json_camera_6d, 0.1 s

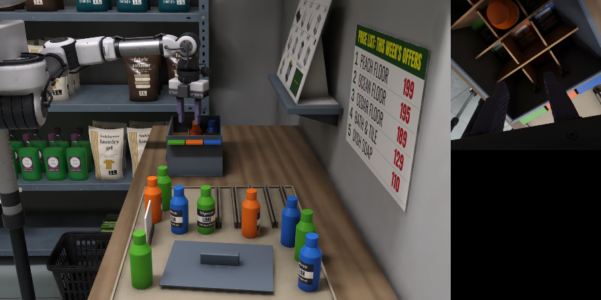R -108 -93 1474, -1 94 35, 93 13 -33, 42. Base. Camera 587, 1 -94 -34
{"arm": {"position": [-0.108, -0.093, 1.474], "rotation": [0.357, -0.324, 0.876, 0.934, 0.132, -0.332], "gripper": 0.042}, "base": [0.000, 0.000, 0.000]}

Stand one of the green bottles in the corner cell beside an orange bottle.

{"arm": {"position": [-0.118, -0.074, 1.422], "rotation": [0.332, -0.318, 0.888, 0.943, 0.121, -0.310], "gripper": 0.042}, "base": [0.000, 0.000, 0.000]}
